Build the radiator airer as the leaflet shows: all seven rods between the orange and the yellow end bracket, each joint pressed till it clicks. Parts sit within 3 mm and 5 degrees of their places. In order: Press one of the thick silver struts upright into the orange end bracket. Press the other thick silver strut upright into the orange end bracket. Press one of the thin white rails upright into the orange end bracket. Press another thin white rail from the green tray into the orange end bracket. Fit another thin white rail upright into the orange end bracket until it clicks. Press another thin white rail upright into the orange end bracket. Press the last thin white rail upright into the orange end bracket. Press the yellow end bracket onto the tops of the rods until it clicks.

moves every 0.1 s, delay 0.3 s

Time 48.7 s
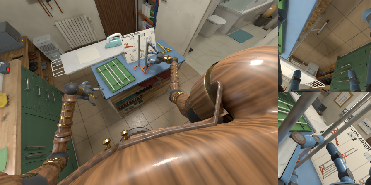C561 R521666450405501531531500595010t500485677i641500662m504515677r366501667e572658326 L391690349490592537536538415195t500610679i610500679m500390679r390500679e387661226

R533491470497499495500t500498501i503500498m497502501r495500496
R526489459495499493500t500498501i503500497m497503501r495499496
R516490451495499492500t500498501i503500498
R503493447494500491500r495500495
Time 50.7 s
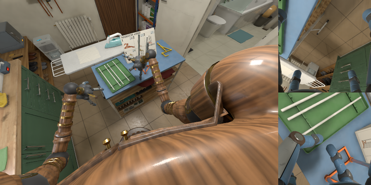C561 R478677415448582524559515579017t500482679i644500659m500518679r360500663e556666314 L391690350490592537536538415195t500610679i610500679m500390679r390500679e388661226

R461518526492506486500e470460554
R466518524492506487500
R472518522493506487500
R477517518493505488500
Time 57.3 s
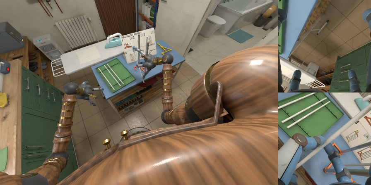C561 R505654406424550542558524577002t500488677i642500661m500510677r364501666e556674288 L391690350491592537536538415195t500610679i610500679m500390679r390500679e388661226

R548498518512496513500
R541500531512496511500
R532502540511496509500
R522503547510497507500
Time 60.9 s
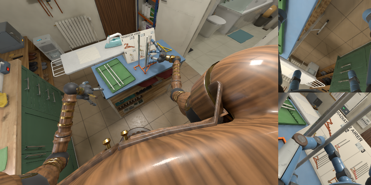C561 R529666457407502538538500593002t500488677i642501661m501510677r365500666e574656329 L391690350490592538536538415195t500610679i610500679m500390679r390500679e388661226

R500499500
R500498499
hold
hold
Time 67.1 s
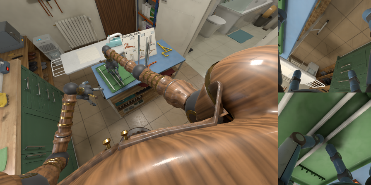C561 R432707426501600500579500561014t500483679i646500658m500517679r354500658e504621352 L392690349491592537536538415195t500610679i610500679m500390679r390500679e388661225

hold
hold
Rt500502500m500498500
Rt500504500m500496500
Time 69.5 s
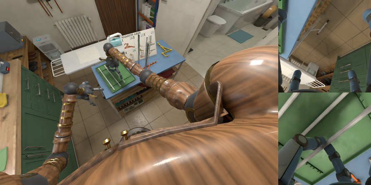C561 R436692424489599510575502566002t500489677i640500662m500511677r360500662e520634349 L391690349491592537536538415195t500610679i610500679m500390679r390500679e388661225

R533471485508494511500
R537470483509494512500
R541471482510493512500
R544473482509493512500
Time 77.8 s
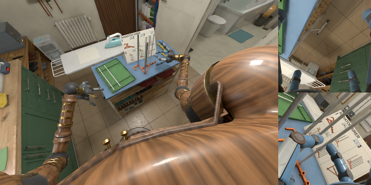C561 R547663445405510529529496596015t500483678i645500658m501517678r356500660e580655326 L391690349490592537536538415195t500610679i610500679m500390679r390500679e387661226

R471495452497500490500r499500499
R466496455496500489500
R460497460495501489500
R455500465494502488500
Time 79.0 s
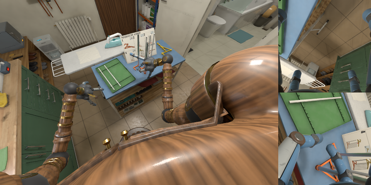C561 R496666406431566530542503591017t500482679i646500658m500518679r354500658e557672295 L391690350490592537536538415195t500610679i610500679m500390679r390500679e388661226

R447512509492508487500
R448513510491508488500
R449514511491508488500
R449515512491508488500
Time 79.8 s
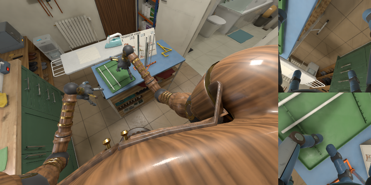C561 R451680414469593519565506576017t500482679i646500658m500518679r354500658e541655333 L391690349490592537536538415195t500610679i610500679m500390679r390500679e388661226

R466518508493507491500
R473517506494506493500
R478518505494505494500
R482519504495505494500
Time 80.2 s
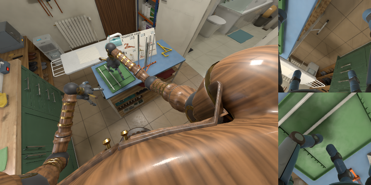C561 R434689418488599509574503567017t500482679i646500658m500518679r354500658e522638346 L391690349491592537536538415195t500610679i610500679m500390679r390500679e389661225

R486521503496504495500
R492518501497503497500
R499509499
hold
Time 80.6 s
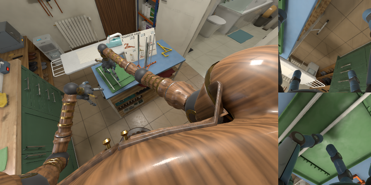C561 R425698420499600502579500561017t500482679i646500658m500518679r354500658e504624350 L392690349491592537536538415195t500610679i610500679m500390679r390500679e389661225

R503499499500500501500
hold
hold
hold
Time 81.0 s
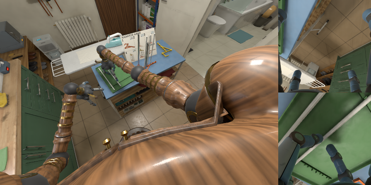C561 R424700421500600500580500560017t500482679i646500658m500518679r354500658e502622350 L392690349491592537536538415195t500610679i610500679m500390679r390500679e388661225

R502499499
R504499499
hold
R503499499
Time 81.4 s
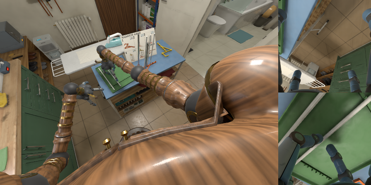C561 R424700420500600500580500560017t500482679i646500658m500518679r354500658e502622350 L392690349491592537536538415195t500610679i610500679m500390679r390500679e389661225

hold
hold
R502507498
R502514498499500499500
R502515499
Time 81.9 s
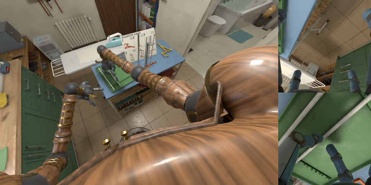C561 R425701421500600500580500560017t500482679i646500658m500518679r354500658e503622350 L392690349491592537536538415195t500610679i610500679m500390679r390500679e389661225

R502511499
R502510499
R502508499
R502504499
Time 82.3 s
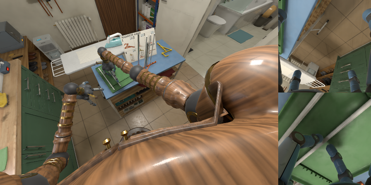C561 R425707420501600499580500560017t500482679i646500658m500518679r354500658e500620349 L392690349491592537536538415195t500610679i610500679m500390679r390500679e389661225

hold
hold
Rt500503500m500497500
Rt500505500m500495500
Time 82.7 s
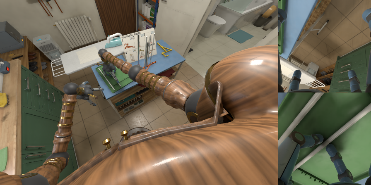C561 R424709421501600499580500560016t500482679i646500658m500518679r354500658e498620349 L391690349491592538536538415195t500610679i610500679m500390679r390500679e388661226

Rt500505500m500495500
Rt500505500m500495500
Rt500501500m500499500
Rt500510494i498500502m500485491r503500503
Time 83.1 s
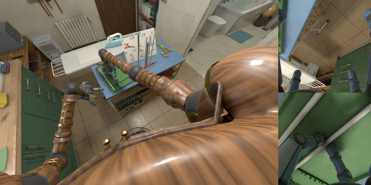C561 R424709421501600500580500560008t500486679i646500658m500514679r354500658e499620349 L391690349491592537536538415195t500610679i610500679m500390679r390500679e388661226

Rt500519486i495500505m500471479r508500506
Rt500526481i491500507m500463470
Rt500524482i492500507r508500506
Rt500524483i492500506m500465472r508500506
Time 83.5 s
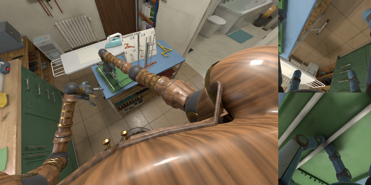C561 R425709421501600500580500560003t500489678i644500660m500512678r357500660e499620349 L391690349491592537536538415195t500610679i610500679m500390679r390500679e388661226

hold
Ri492500506
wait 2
R503486498t500529477m500458463
R503472498501499501500t500530476m500456461
R507471498503498503500t500531476m500456460e522513504
R513479496504497505500
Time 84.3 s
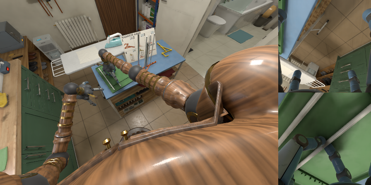C561 R425709420501600499580500560002t500489677i640500662m500511677r360500663e500621349 L392690349491592537536538415195t500610679i610500679m500390679r390500679e389661226

R515483496504497507500
R516483495505496507500
R521480493506496508500
R527478492506495509500
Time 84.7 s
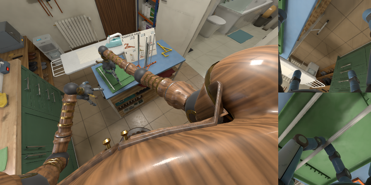C561 R428698420495600505578501563002t500490677i641500662m500511677r360500663e513632348 L392690349491592538536538415195t500610679i610500679m500390679r390500679e389661225

R532475491507495509500
R538472489508495509500
R542471488508495510500
R544470487508495511500
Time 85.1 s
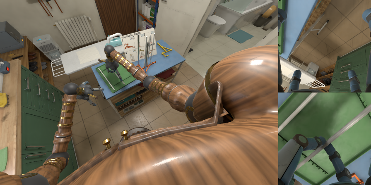C561 R437689417481597513573504568002t500490677i641500662m500511677r360500663e530646341 L391690349491592537536538415195t500610679i610500679m500390679r390500679e389661225

R545470487508495510500e533524470
R546470488507495510500
R547470488507495510500
R547471488508495510500
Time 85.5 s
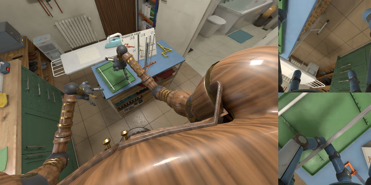C561 R453676413465590524567506574002t500490677i641500662m500511677r360500663e546659327 L391690349491592538536538415195t500610679i610500679m500390679r390500679e388661226

R547471489508495510500
R547471491507495510500
R548472492507495510500
R549473494508495511500
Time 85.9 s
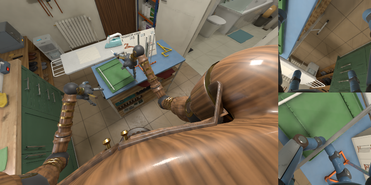C561 R473663408449580532560506580002t500490677i641500662m500511677r360500663e554667311 L391690350491592537536538415195t500610679i610500679m500390679r390500679e388661226

R550474496508495511500
R550475499508495511500
R550477503508495512500
R551479508508496512500
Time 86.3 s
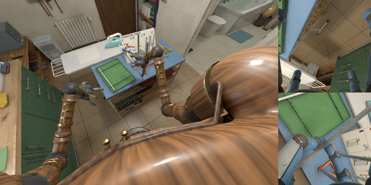C561 R493650405435567536553505585002t500490677i641500662m500511677r360500663e558670301 L391690350491592537536538415195t500610679i610500679m500390679r390500679e388661226

R551482513508496512500
R549486519508496512500
R547491526508496512500e521493513
R543497532507497512500e522491516
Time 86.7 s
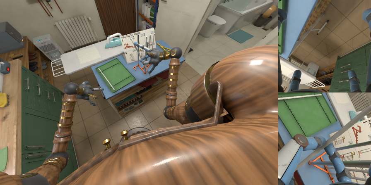C561 R514640408422549539546503589002t500490677i641500662m500511677r360500663e564670300 L391690350491592537536538415195t500610679i610500679m500390679r390500679e388661226

R539502536506498511500
R533507540506499509500
R529510543506499508500
R524514544504500508500
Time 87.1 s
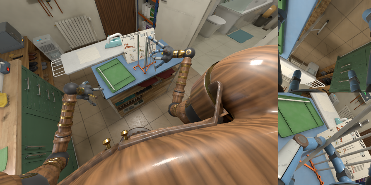C561 R533637421412529538540501592002t500490677i641500662m500511677r360500663e573667307 L391690350491592537536538415195t500610679i610500679m500390679r390500679e387661226

R519517545503501507500
R513520546503501506500
R509522546503501506500
R502524543502501505500
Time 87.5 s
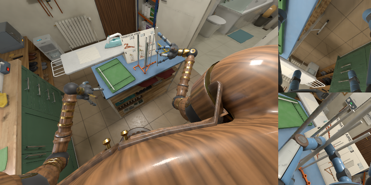C561 R546642440408514538538499592002t500490677i641500662m500511677r360500663e579659320 L391690350490592537536538415195t500610679i610500679m500390679r390500679e387661226

R496524539501502504500
R489521530500502503500
R485516519499502502500
R489509508
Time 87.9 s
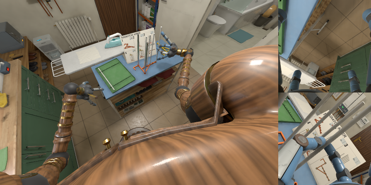C561 R549652460407503538538499593002t500490677i641500662m500511677r360500663e582648336 L391690349490592537536538415195t500610679i610500679m500390679r390500679e387661225

hold
hold
R499498498500501499500
hold
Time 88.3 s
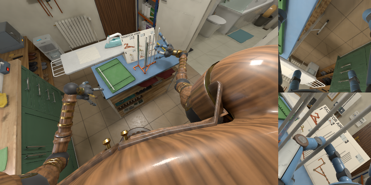C561 R546658468408500539539501592002t500490677i641500662m500511677r360500663e580644340 L391690349490592537536538415195t500610679i610500679m500390679r390500679e388661225

hold
hold
hold
R498499498
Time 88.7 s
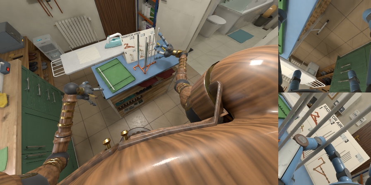C561 R546658468408501540540501592002t500490677i641500662m500511677r360500663e580645340 L391690349490592537536538415195t500610679i610500679m500390679r390500679e388661225

R498498498
R498498498
hold
hold
hold
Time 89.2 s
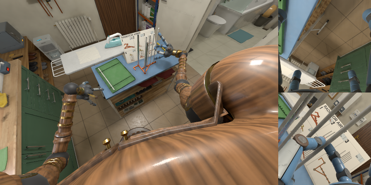C561 R545658468408501540540501592002t500490677i641500662m500511677r360500663e580645340 L391690349490592537536538415195t500610679i610500679m500390679r390500679e388661225

R499499499
R499501499
R499503499
R498504499
R498504499501500500500
R499503499
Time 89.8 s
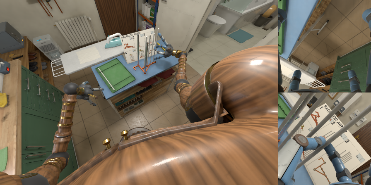C561 R545659468408501540540501592002t500490677i641500662m500511677r360500663e580645340 L391690349490592537536538415195t500610679i610500679m500390679r390500679e388661225

R499503499
R499504498
R500504498
R500504498
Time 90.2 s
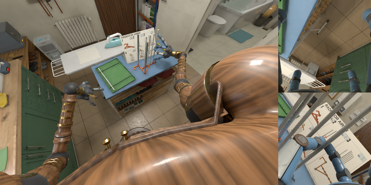C561 R544661468408500540540500592002t500490677i641500662m500511677r360500663e579644341 L391690349490592537536538415195t500610679i610500679m500390679r390500679e388661225

R499503499
R499504499
R500504498
R500504498
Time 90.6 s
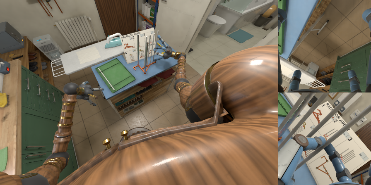C561 R544664468408500540540500592002t500490677i641500662m500511677r360500663e579644341 L391690349490592537536538415195t500610679i610500679m500390679r390500679e387661225

R499503498
R499505498
R499507498
R499509498
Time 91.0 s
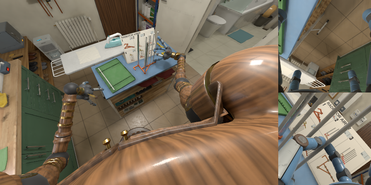C561 R545666469408500540540500592002t500490677i641500662m501511677r360500663e579643342 L391690349490592537536538415195t500610679i610500679m500390679r390500679e388661226

R499511498
R499512498t500530476m497456459r508500506
R500499500t500531475m497456460r508501506
R500499499
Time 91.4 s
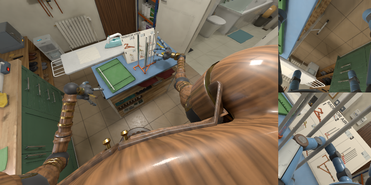C561 R545667469408500540540500592002t500490677i641501662m503511677r362499664e580642344 L391690350491592538536538415195t500610679i610500679m500390679r390500679e388661226

hold
hold
hold
hold
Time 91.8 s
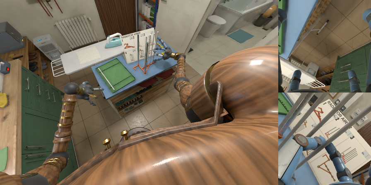C561 R545666469408501540540500592002t500489677i641500662m503511677r362500664e579643343 L391690350490592537536538415195t500610679i610500679m500390679r390500679e387661226

R500498498500500500500
hold
hold
hold
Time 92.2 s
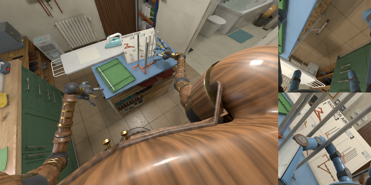C561 R545666469408501540540500592002t500490677i641500662m503511677r362500664e579643343 L391690349490592537536538415195t500610679i610500679m500390679r390500679e388661226

Rt500530477i495500504m498458462r506500504
Rt500515490i497500503m499477484r504500503
Rt500499500i499500500m500499500r500500501
Ri500501500m500501500
Rt500499499i498500502m500501499
R498499499t500499499i497500502m500501499r499500499
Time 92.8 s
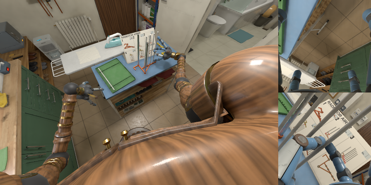C561 R545666469408501540540500592004t500488678i641500662m503512678r362500664e579643342 L391690349490592537536538415195t500610679i610500679m500390679r390500679e387661225

Rt500498499i499500501m500502499r501500500
Rt500497500i502500498m500502499r499500499
Rt500498500r501500500
Rm500501500r500500501
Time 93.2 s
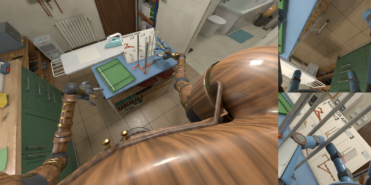C561 R545666469408501540540500592009t500486677i639500663m503515678r362500664e579643343 L391690349490592537536538415195t500610679i610500679m500390679r390500679e387661225

Ri505500496
R507499494
R519499488i506500495
R525496477500499499500t500499501i502500498m499501501r497500497
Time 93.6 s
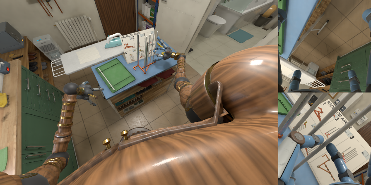C561 R545666469408500540540500592012t500484677i639500663m503516677r361500664e579643343 L391690349490592537536538415195t500610679i610500679m500390679r390500679e387661225

R521491464499497497500t500498501i502500498m498502501r495500495
R510489456498496495500t500498501m498502501r494500494
R498490453498496494500t500498501i502500498r495500496
R488491452497497494500m499501501r496500497
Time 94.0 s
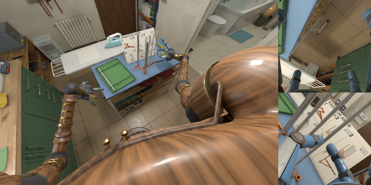C561 R554665459408503539539500592014t500483678i644500660m502517678r360500663e582648335 L391690349490592537536538415195t500610679i610500679m500390679r390500679e387661225

R482492451497497495500i501500499m499501501
R477494452497497495500
R472495453496498494500
R468496455496499493500t500501500m500499500
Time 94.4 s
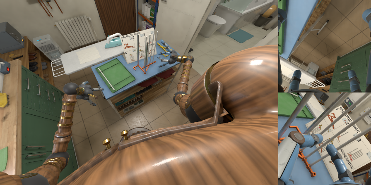C561 R550662439408514536536501593018t500481679i645500658m500519679r354500658e578661317 L391690350491592537536538415195t500610679i610500679m500390679r390500679e387661226

R465497458496499493500
R461499461495499493500
R458500465495499493500
R455501469494500492500
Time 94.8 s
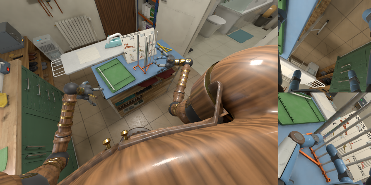C561 R537661420410526534536503593017t500482679i646500658m500518679r354500658e568670301 L391690350490592537536538415195t500610679i610500679m500390679r390500679e387661226

R453503473494501492500
R451504477494501491500
R451505481494502491500
R450506485494502491500
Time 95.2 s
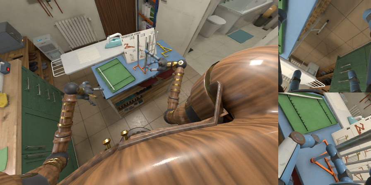C561 R518663407414540532538507592016t500482679i646500658m500518679r354500658e559673289 L391690350490592537536538415195t500610679i610500679m500390679r390500679e388661226

R449507488494503491500
R448507492494503490500
R448508494494503490500
R449509497494504490500
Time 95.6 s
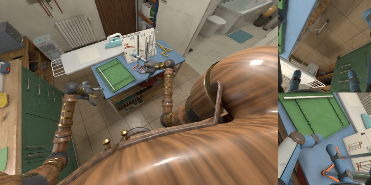C561 R496666400423555531543510590016t500482679i646500658m500518679r354500658e553674285 L391690350490592537536538415195t500610679i610500679m500390679r390500679e388661226

R449510499493505490500e498495527
R449510501493505490500
R450511503494505490500
R449511504493504489500
